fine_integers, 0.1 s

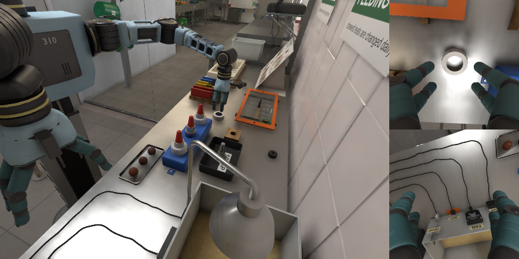R 508 -140 244, 0 0 -100, 0 100 0, 112, tips 19 -66 131, 19 66 131, -19 66 131, -19 -66 131. L 420 542 73, -1 0 -100, 32 -95 0, 57, tips 19 37 131, 19 -37 131, -19 -37 131, -19 37 131. Camera 797 -175 515, -47 65 -60, 79 61 5
50773,-14008,24382,-11,-31390,20,11170,1858,-6585,13116,1857,6569,13121,-1857,6570,13121,-1857,-6570,13121,42037,54249,7335,30999,5080,-126,5728,1855,3667,13066,1857,-3682,13085,-1857,-3672,13085,-1857,3656,13082

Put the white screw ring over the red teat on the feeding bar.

50758,-14000,24388,-22,-31390,-1,11170,1858,-6583,13116,1857,6567,13122,-1857,6567,13122,-1857,-6567,13122,42051,54262,7286,30999,5079,-45,5729,1855,3697,13070,1857,-3706,13110,-1857,-3637,13075,-1857,3616,13064
